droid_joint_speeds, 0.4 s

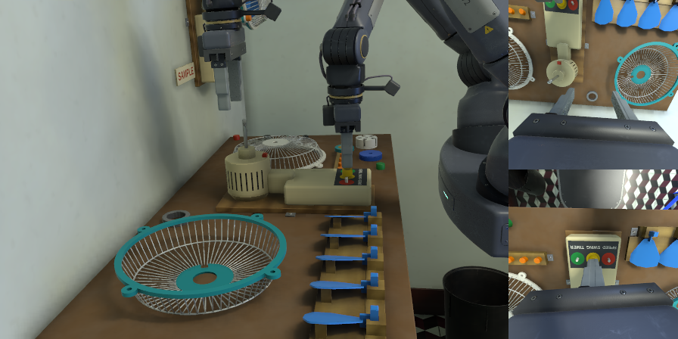R joints -18 43 26 109 -42 53 65, 362 18 87, 0 0 -100, -10 99 0, 0. L joints -20 40 -7 64 -15 82 17, 561 129 242, 0 0 -100, 0 100 0, 70. Torso joints 468. Base. Camera 311 1009 407, 23 -92 -31, -97 -21 -8

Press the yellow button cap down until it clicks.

[0.00, 0.02, -0.01, 0.01, -0.02, -0.03, 0.01, 1.00, 0.00, 0.00, 0.00, 0.00, 0.00, 0.00, 0.00, 0.36, 0.000, 0.000, 0.000, 0.000]
